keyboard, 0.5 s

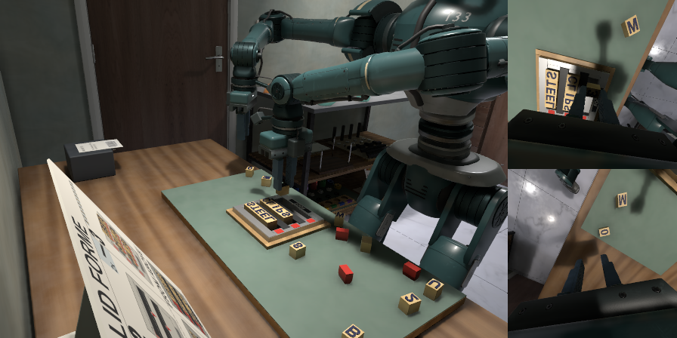R -19 294 957, 0 100 1, -23 1 -97, 32. L 79 338 734, 1 100 0, 83 -1 55, 23. Base. Camera 423, 1 39 92, 100 -4 0

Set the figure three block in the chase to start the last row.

L> a1 f3 w2 x9
